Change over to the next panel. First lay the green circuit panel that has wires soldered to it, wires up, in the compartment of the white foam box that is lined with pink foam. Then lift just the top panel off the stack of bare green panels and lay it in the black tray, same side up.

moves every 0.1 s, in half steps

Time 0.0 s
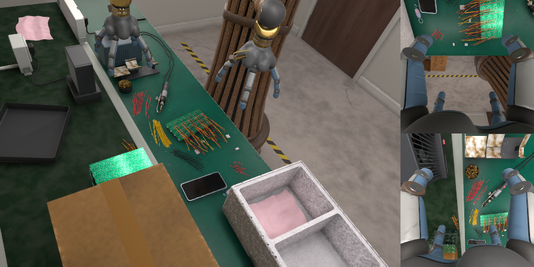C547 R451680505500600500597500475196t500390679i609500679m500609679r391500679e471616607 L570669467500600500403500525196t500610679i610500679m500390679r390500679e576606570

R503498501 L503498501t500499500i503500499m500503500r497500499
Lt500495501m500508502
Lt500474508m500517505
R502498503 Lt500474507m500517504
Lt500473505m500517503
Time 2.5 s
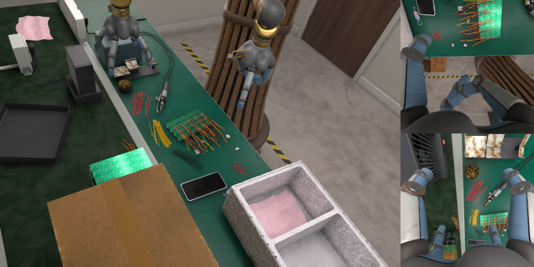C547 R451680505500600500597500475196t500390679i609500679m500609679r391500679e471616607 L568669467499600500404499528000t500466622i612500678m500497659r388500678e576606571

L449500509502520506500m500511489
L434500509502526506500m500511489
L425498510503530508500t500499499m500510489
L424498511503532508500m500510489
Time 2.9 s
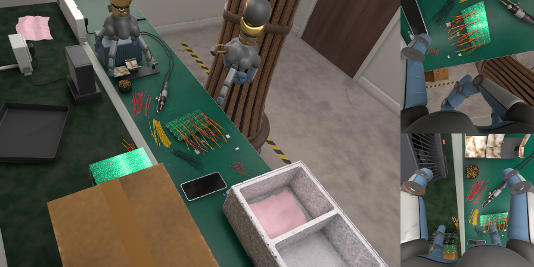C547 R450680505500600500597500475196t500390679i609500679m500609679r391500679e471616607 L554669469495600503411495546000t500467620i612500678m500503652r388500678e574604570

L425498513505532508500m500510489
L425498512505530508500m500509489
L428498510503530508500m500509488
L435498510504526507500m500509488e482476479
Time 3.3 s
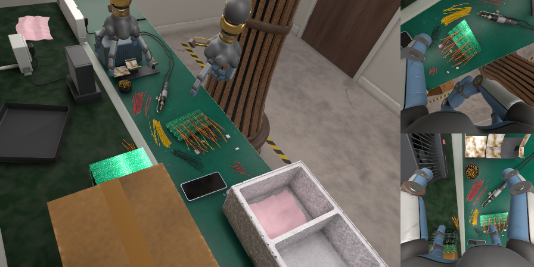C547 R450680505500600500597500475196t500390679i609500679m500609679r391500679e471616607 L536669471492599508425489566000t500467619i612500678m500505647r388500678e571601566

L448498507504520507500m500509489e480476477
L466496505503516505500m500509488
L482496505500510504500
L495498503
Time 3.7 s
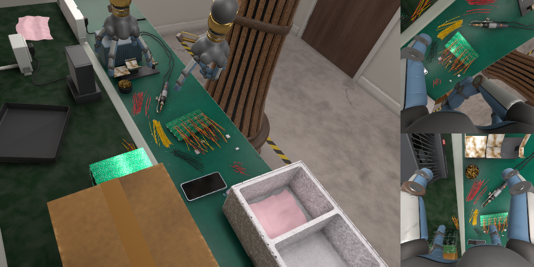C547 R450680505500600500597500475196t500390679i609500679m500609679r391500679e471617607 L527669472490599512435485574000t500467618i612500678m500505645r388500678e569598563

Lm500508489
Lm500508488
hold
L501498502
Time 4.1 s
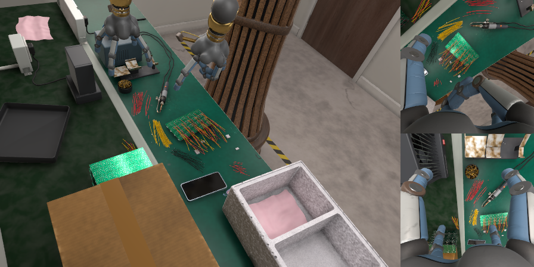C547 R451680505500600500597500475196t500390679i609500679m500609679r391500679e471617607 L527669472489599511435484574000t500466617i612500678m500505644r388500678e569598563

R503496501 Lm500508488
hold
Re495508496 Le496506493
Re492516495 Le492512495
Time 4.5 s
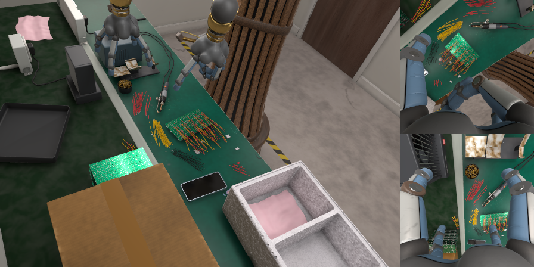C547 R451680505500600500597500475196t500390679i609500679m500609679r391500679e471617607 L527669472489599511435484574000t500466617i612500678m500505643r388500678e569598563

Re491518497 Le491514494
Re490518495 Le491514494
Re490522495 L503496501e491518494
Re487524494 Le490520495
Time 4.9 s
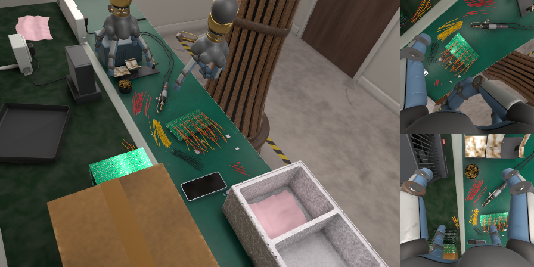C547 R451680505500600500597500475196t500390679i609500679m500609679r391500679e469622607 L527669472489599511435484574000t500466617i612500678m500505643r388500678e567603564

Re486526493 Le488522493
Re486528493 Le488522493
Re486528493 Le488524493
R501496502e485528491 Le488524493
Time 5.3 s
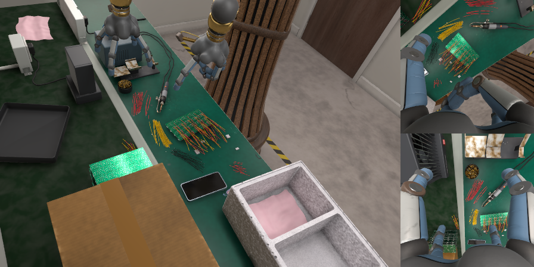C547 R450680505500600500597500475196t500390679i609500679m500609679r391500679e467629606 L527669472489599511435484574000t500466617i612500678m500505643r388500678e565609564

Re485528491 Le487524491
Re485528491 Le487522491
Re485526491 Le489522490
Re485526491 Le489522490
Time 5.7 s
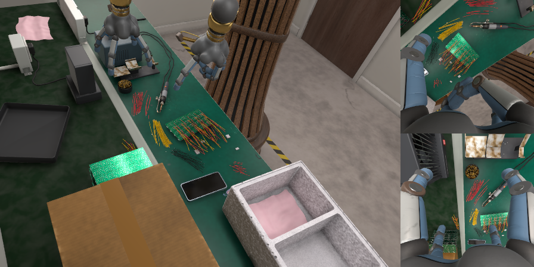C547 R450680505500600500597500475196t500390679i609500679m500609679r391500679e464635605 L527669472489599511435484574000t500466617i612500678m500505643r388500678e563615564

Re485526491 Le489522490
Re486526490 Le489522490
Re486526490 Le489520490
Re485524491 Le489520490
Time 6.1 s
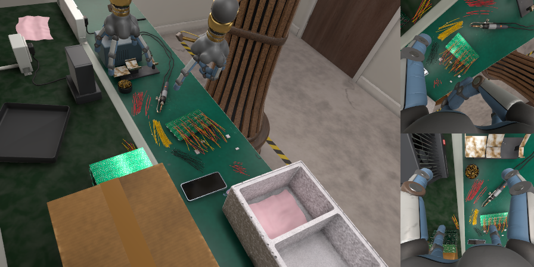C547 R450680505500600500597500475196t500390679i609500679m500609679r391500679e461642603 L527669472489599511435484574000t500466617i612500678m500505643r388500678e561620563

R504500502e486522490 Le492518491
Re489516490 Le492514491
Re490512492 L504500502e493510493
Le494506494
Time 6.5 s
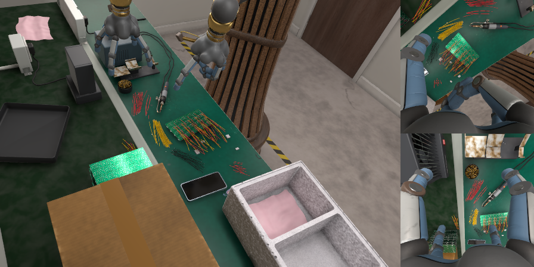C547 R451680505500600500597500475196t500390679i609500679m500609679r391500679e459646602 L527669472489599511435484574000t500466617i612500678m500505643r388500678e559624563

hold
Re495502496 L501500502e497502492
hold
hold
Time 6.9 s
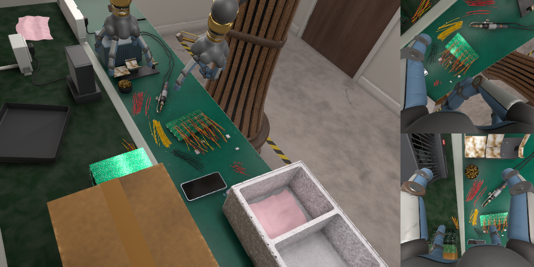C547 R451680505500600500597500475196t500390679i609500679m500609679r391500679e458647601 L527669472489599511435484574000t500466617i612500678m500505643r388500678e559625563

L501498502500500500500
hold
hold
hold
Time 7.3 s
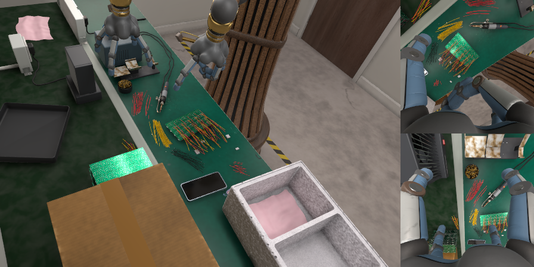C547 R451680505500600500597500475196t500390679i609500679m500609679r391500679e458647601 L526669472490599512435484574000t500466617i612500678m500505643r388500678e559625562

L504502502
L504506502
Re487498499 L504508502e498508494
Re480498499 L503512501e498514494
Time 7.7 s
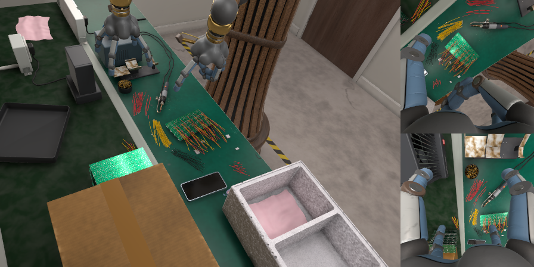C547 R451680505500600500597500476196t500390679i609500679m500609679r391500679e457647602 L527670472489599512435484574000t500466617i612500678m500505643r388500678e559626563

R501496502e479500497 L503516501e498518494
Re479500497 L501518502e500518496
Re479500497 L502522503e500522496
Re476500496 L504526502e500526496
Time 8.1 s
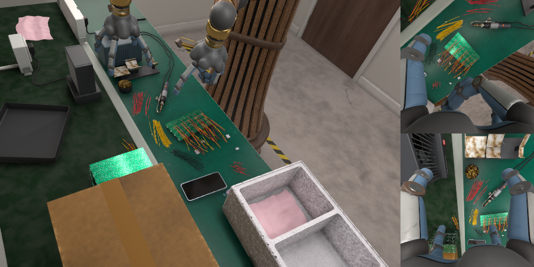C547 R450680505500600500597500475196t500390679i609500679m500609679r391500679e453647602 L526675472490599512435484574000t500466617i612500678m500505643r388500678e559631562

Re475502497 L504530502e500530496
Re473502496 L503532501e498532494
R503496501e473502496 L501534502e498532494
Re473502496 L503536501e500534496
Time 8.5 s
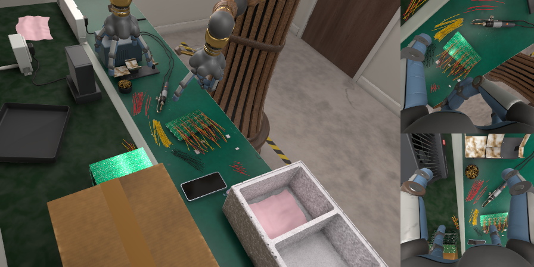C547 R451680505500600500597500475196t500390679i609500679m500609679r391500679e447648601 L527683472490599512435484574000t500466617i612500678m500505643r388500678e559639562

Re473502496 L504538502e500536496
Re475502495 L504540502e500538496
Re476502496 L501540502e500538496
Re476502496 L501542502e501540494
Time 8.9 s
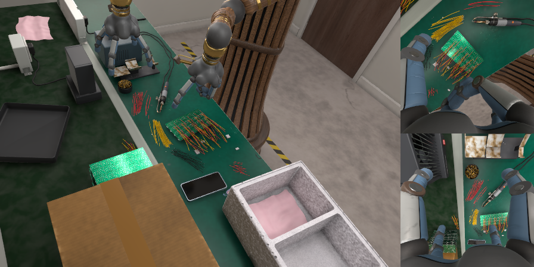C547 R451680505500600500597500475196t500390679i609500679m500609679r391500679e442648600 L527692472490599512435484574000t500466617i612500678m500505643r388500678e559648563

Re478502495 L503542501e500540496
Re480502494 L504542502e500540496
Re481502496 L504542502e500540496
Re482504495 L503542501e500540496
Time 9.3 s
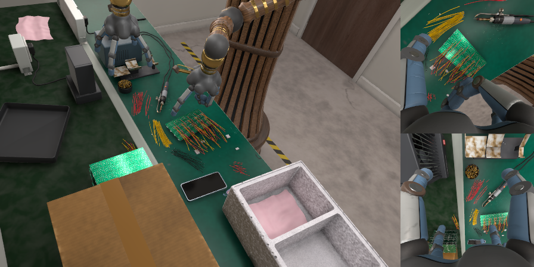C547 R451680505500600500597500475196t500390679i609500679m500609679r391500679e437649600 L527702472490599512435484574000t500466617i612500678m500505643r388500678e559658563

Re484504494 L501540502e500538496
Re485504495 L501536502e500536496
Re487504494 L504534502e500536496
Re487506494 L504534502e500536496
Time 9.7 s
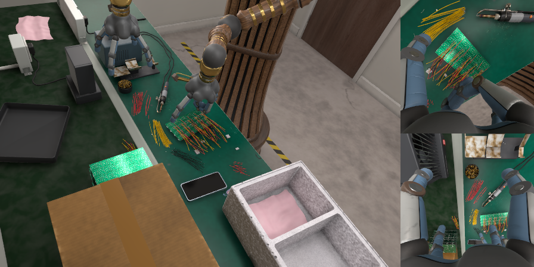C547 R451680505500600500597500475196t500390679i609500679m500609679r391500679e433650599 L527711472490599512435484574000t500466617i612500678m500505643r388500678e559666563

Re488506493 L503532501e497534495
Re488508493 L501530502e497532495
R501500502e490508495 L501526502e497532495
Re492506495 L503524501e497526495
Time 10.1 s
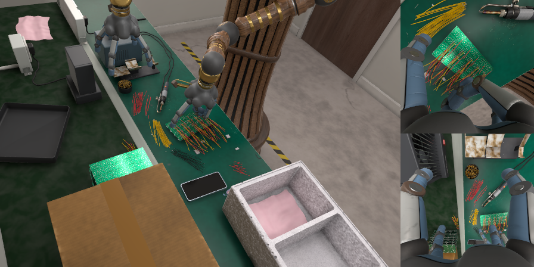C547 R450680505500600500597500475196t500390679i609500679m500609679r391500679e431651598 L527718472489599512435484574000t500466617i612500678m500505643r388500678e559674562

Re495504496 L503520501e500520496
Re496502498 L501516502e500516496
L504514502e500512496
L504510502e500508496
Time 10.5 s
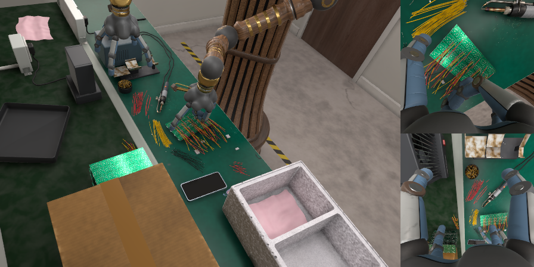C547 R451680505500600500597500475196t500390679i609500679m500609679r391500679e430651597 L527722472490599512435484574000t500466617i612500678m500505643r388500678e559679562

L501506502e500504496
hold
hold
hold
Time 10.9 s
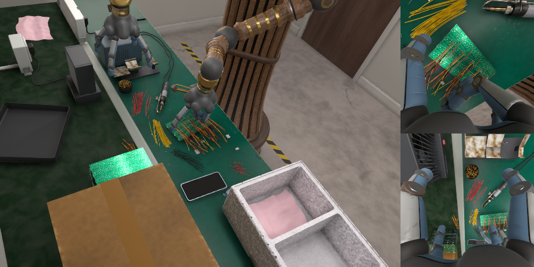C547 R450680505500600500597500475196t500390679i609500679m500609679r391500679e429652597 L527723472490599512435484574000t500466617i612500678m500505643r388500678e559679562

L503502501
L503506501e494492499
L502508499500502500500e491486501
L500508500e491486501
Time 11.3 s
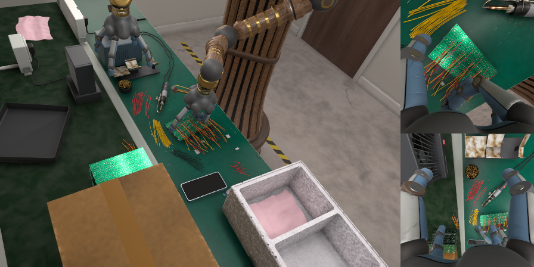C547 R450680505500600500597500475196t500390679i609500679m500609679r391500679e429652597 L526724472490599512435484574000t500466617i612500678m500505643r388500678e558678563

L500508500500502500500e493486500
L500508500e493486500
L500508500500502500500e493486500
L502510499e493488500
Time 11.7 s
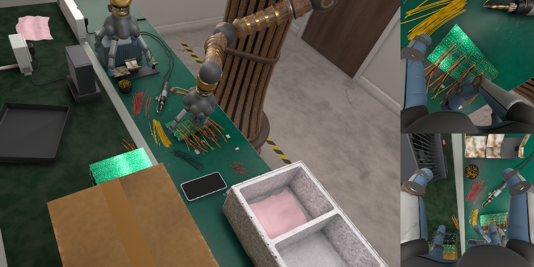C547 R450680505500600500597500475196t500390679i609500679m500609679r391500679e429652597 L526727472490599512436484575000t500466617i612500678m500505643r388500678e556675564

L502510499500502500500e493486500
L501510502e493486500
L501508502e494486502
L501510502e494488502
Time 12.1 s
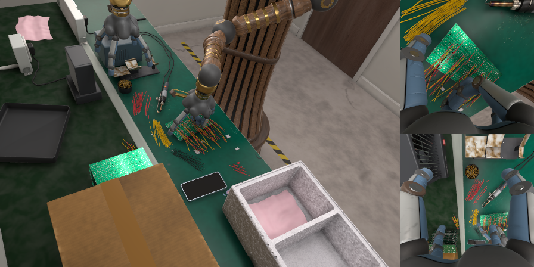C547 R450680505500600500597500475196t500390679i609500679m500609679r391500679e429652597 L526729472490599513437484576000t500466617i612500678m500505643r388500678e555672564

L500508500e493486500
L503508501e493486500
L503508501e494488502
L501510502e496488500
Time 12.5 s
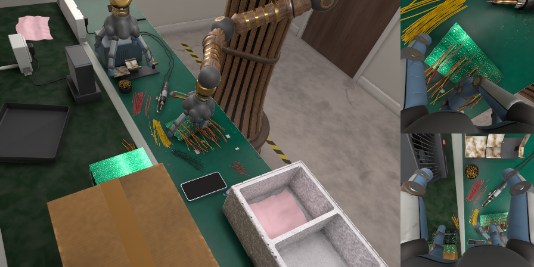C547 R450680505500600500597500475196t500390679i609500679m500609679r391500679e429652597 L526732471490599513437484576000t500466617i612500678m500505643r388500678e553670565

L501508502e497490499
L503510501e499498498
L503510501
L501508502
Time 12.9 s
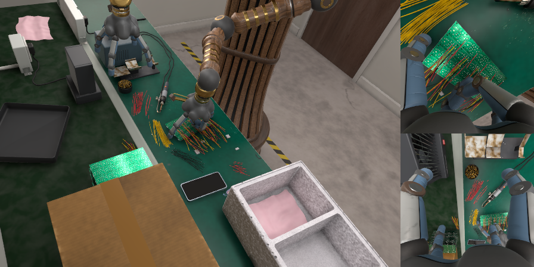C547 R450680505500600500597500475196t500390679i609500679m500609679r391500679e429652597 L526734471490599513437484576000t500466617i613500678m500505643r387500678e553669565

L502510503i501500499r500500499
L503498501
L503498501
hold
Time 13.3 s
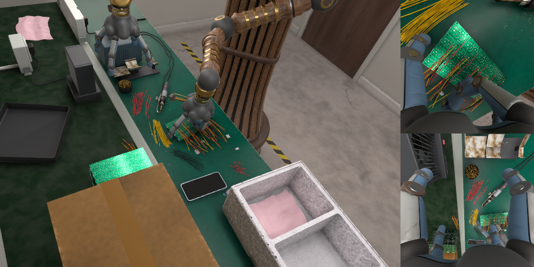C547 R450680505500600500597500475196t500390679i609500679m500609679r391500679e429652597 L526734471490599512437484576000t500466617i613500677m500505643r387500677e553669565

hold
Li499500501r500500501
L501498502i498500501r501500502
Lr502500502
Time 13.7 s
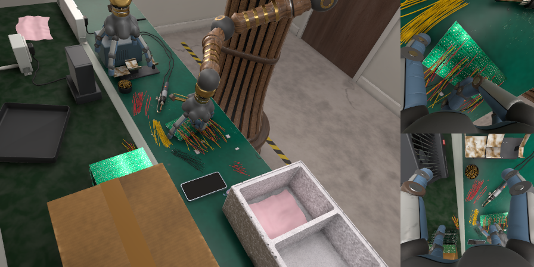C547 R450680505500600500597500475196t500390679i609500679m500609679r391500679e429652597 L526734471490599512437484576000t500466617i613500677m500505643r387500678e553669565

L503494501i497500501
L503490501
L503490501i499500500r500500499
Li501500500r499500499
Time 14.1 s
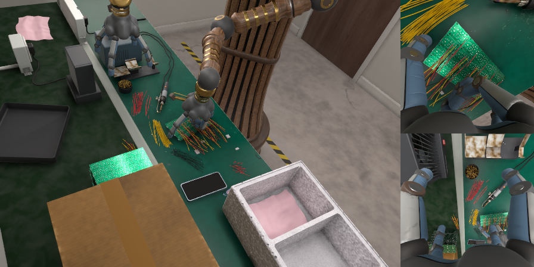C547 R450680505500600500597500475196t500390679i609500679m500609679r391500679e429652597 L526733471490599512437484576000t500466617i611500678m500505643r389500679e552668565

hold
hold
hold
Li497500500r503500500
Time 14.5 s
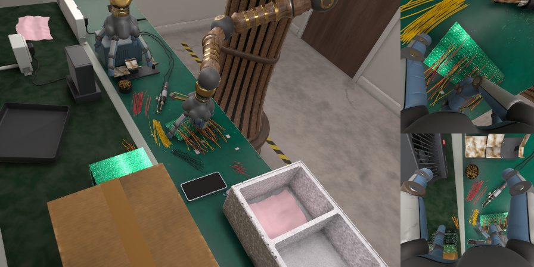C547 R450680505500600500597500475196t500390679i609500679m500609679r391500679e429652597 L526733471490599512437484576000t500466617i612500678m500505643r388500678e552668565

Li487500504r513500504
Li483500505r517500505
Li483500504r517500504
Li483500503r517500503
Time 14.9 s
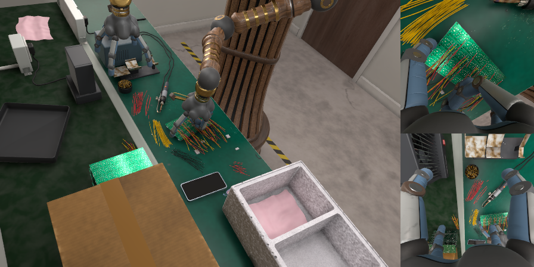C547 R450680505500600500597500475196t500390679i609500679m500609679r391500679e429652597 L526733471490599512437484576000t500466617i601500681m500505643r400500681e552668565

Li483500503r517500503
hold
Li483500503
hold
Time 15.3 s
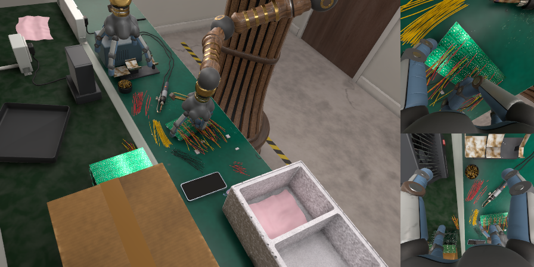C547 R450680505500600500597500475196t500390679i609500679m500609679r391500679e429652597 L526733471490599512437484576000t500466617i600500681m500505643r401500681e552668565

hold
L503486501
L503470501
L504444500500502500500e479448497
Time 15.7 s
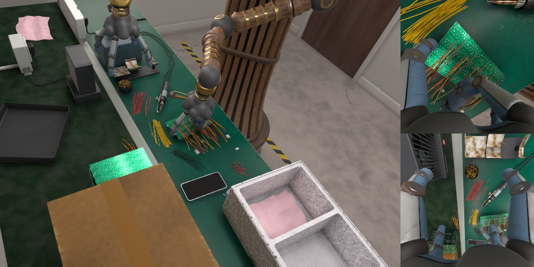C547 R450680505500600500597500475196t500390679i609500679m500609679r391500679e429652597 L526730471490599512437484576000t500466617i600500681m500505643r401500681e552667565

L507422496500506500500e469416492
L514408484500518500500e468396480
L523410473500528500500e474390467
L526424467500532500500e485408458
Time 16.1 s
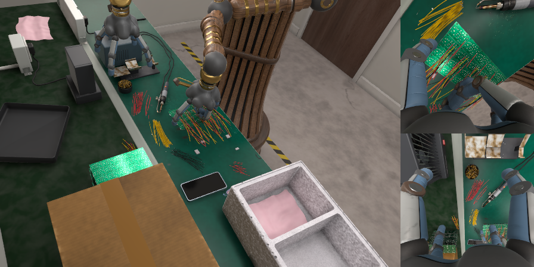C547 R450680505500600500597500475196t500390679i609500679m500609679r391500679e429652597 L529712468491599514447484583000t500466617i600500681m500505643r401500681e545646562

L529444464499536498500e494430454
L528458466499536498500e500448455
L528466466499536498500e504468455
L528472466499536498500
